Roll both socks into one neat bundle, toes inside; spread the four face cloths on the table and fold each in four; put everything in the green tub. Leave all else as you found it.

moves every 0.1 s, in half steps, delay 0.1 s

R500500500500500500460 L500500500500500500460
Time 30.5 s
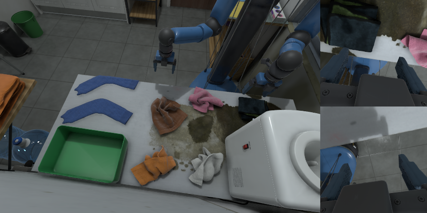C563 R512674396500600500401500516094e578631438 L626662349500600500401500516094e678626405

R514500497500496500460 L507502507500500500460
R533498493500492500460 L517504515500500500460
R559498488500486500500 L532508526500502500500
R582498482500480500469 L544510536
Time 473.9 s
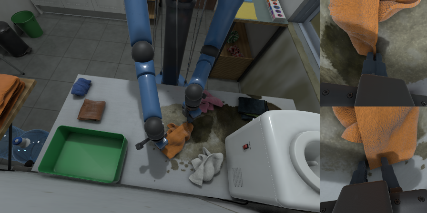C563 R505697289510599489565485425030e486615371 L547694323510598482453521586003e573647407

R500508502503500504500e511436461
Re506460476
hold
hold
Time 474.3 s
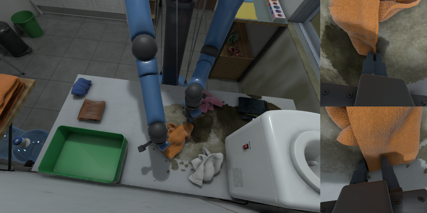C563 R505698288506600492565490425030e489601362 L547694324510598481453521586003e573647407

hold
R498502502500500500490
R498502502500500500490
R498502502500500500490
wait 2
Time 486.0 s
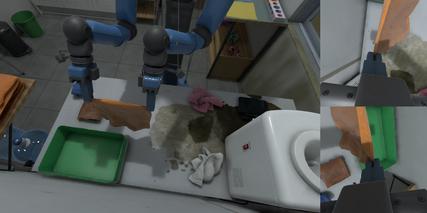C563 R435624316492584446487445417003e464618411 L493624307491584446514555583003e549611390

R460512492 L466512492
R472508493 L476508494
R485504499 L489504498
hold
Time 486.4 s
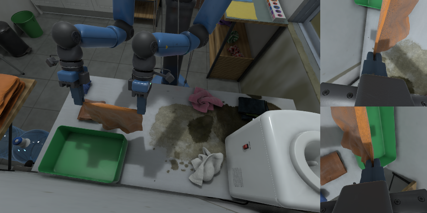C563 R427626315491584446487445417003e461617410 L486627305491584446514555583003e545608388

R500498502
L504500499
hold
hold
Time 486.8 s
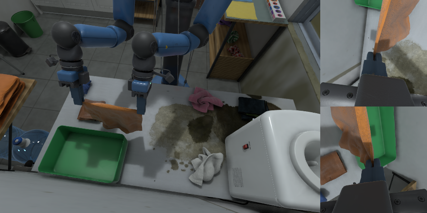C563 R427626315491584446487445417003e461617410 L486627305491584446514555582003e544608388

hold
hold
hold
hold
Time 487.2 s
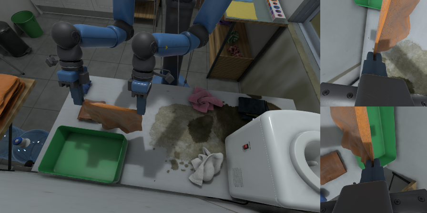C563 R427626315491584446487445417003e461617410 L486627305491584446514555583003e544608388

hold
hold
hold
hold
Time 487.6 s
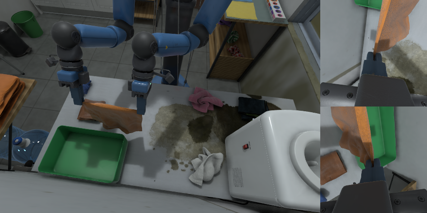C563 R427626315491584446487445417003e461617410 L486627305491584446514555583003e544608388

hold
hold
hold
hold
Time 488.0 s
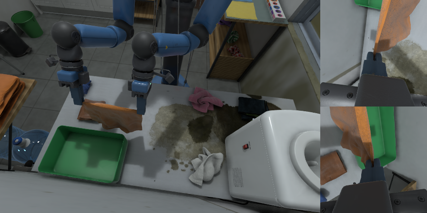C563 R427626315491584446487445417003e461617410 L486627305491584446514555583003e544608388

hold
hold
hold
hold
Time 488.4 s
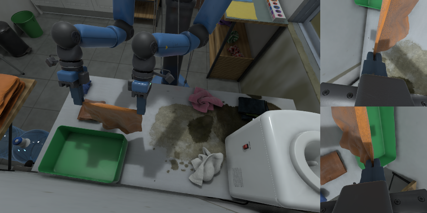C563 R427626315491584446487445417003e461617410 L486627305491584446514555583003e544608388

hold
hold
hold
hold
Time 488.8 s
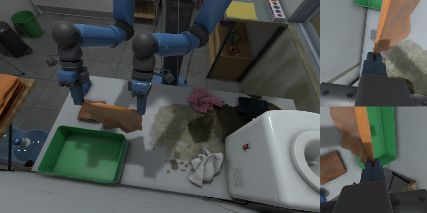C563 R427626315491584446487445417003e461617410 L486627305491584446514555583003e544608388

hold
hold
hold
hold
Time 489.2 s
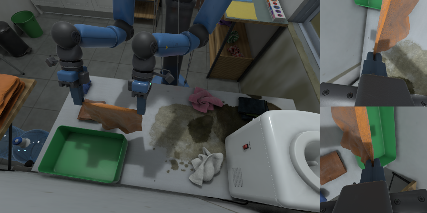C563 R427626315491584446487445417003e461617410 L486627305491584446514555583003e544608388

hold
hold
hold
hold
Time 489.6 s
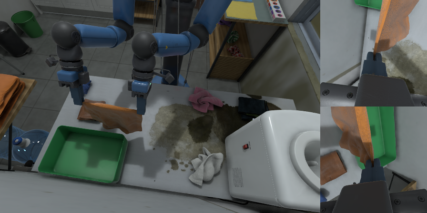C563 R427626315491584446487445417003e461617410 L486627305491584446514555583003e544608388

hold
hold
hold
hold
R500510498 L502510500
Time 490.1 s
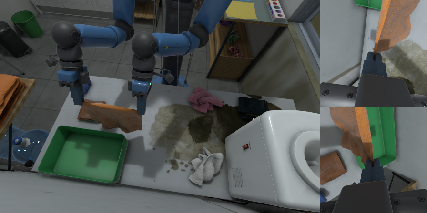C563 R427626315491584446487445417003e461617410 L486627305491584446514555583003e544608388

R500524502 L502522502502500500500
R502538520504500499500 L503538518506500499500
R504548540510500498500 L508548539510500498500
R507552556514502497500 L511554557512500498500
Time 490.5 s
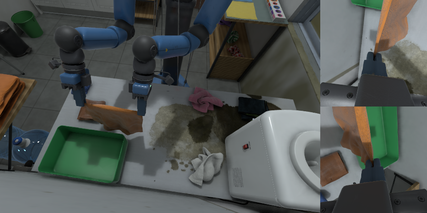C563 R427631316491584447487446417003e462618412 L486631306491585448514553584003e545609389

R509554567516502497500 L512554569516500497500
R511556575518500498500 L513558575518498497500
R511560577520500498500 L513562577520500496500
R512564573518500497500 L513564575520500496500
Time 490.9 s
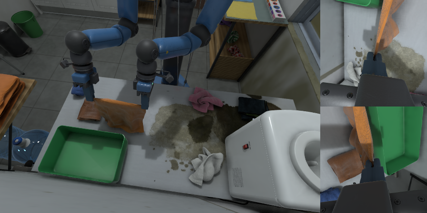C563 R430645332493591459486458410003e467622424 L489645322493591459515542590003e551615398

R512566571516500497500 L514566571516500497500
R510568569516500499500 L512570571516500497500
R509568567516500499500 L512570569514500497500
R509570566514500497500 L511570567514500499500
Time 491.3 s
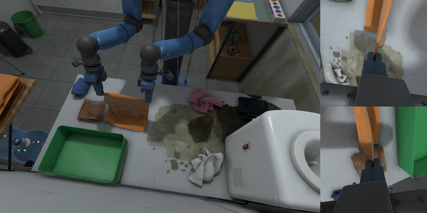C563 R432660348495595470485470406003e472623435 L491660338495595470516530594003e557618405

R509570564512500498500 L513572567514500499500
R510570563512502500500 L513574565514500497500
R510570563512500500500 L513572565512500498500
R509568564512500500500 L511570565514500497500
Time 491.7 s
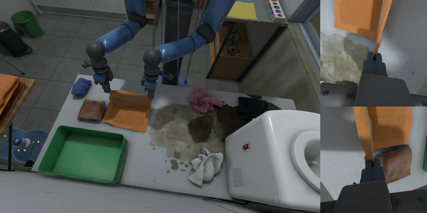C563 R435676361496598479484479404003e477623444 L494675352496598479516521596003e562621410

R508564560512500498500 L510568563514500497500
R508554549510500498500 L510556551510500498500
R506544540 L508546541506500499500
R505538534504500501500 L507542535504500499500
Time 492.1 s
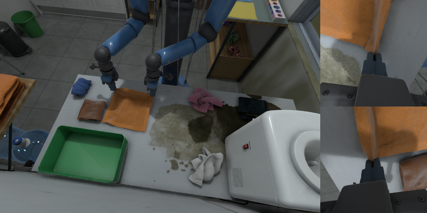C563 R437689373498599486484486402003e480623450 L496689364498599487517514598003e565622413

R504538532504500501500 L507540533504500499500
R503530526504500499500 L508532529504500499500
R502522520 L506522521
R500512510 L502514512502500500500
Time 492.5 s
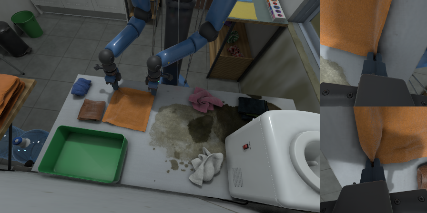C563 R438696379498599489484488402003e482623451 L497696369498599489517512598003e566622415

hold
hold
hold
R500498500502500502527 L502500502500500500527
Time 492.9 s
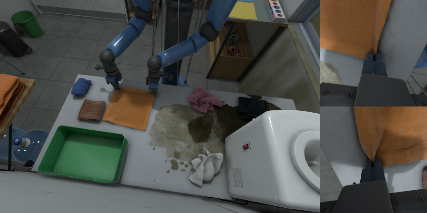C563 R438697380498599489484489402003e482622452 L497697371498599489517511598003e566622415

R501498504
R499498506500500500500 L503500504
R500496510 L501496504
R502492512 L499492504
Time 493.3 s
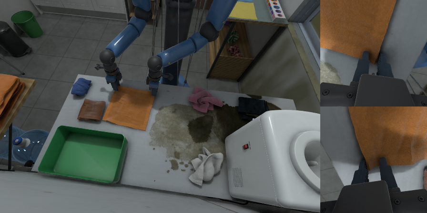C563 R438697381498599489484489402031e483622452 L497697371498599489517511598027e567622415

R502492512 L499492506
R502490510 L501492504
R502488508 L500492502
R501490504 L500494502
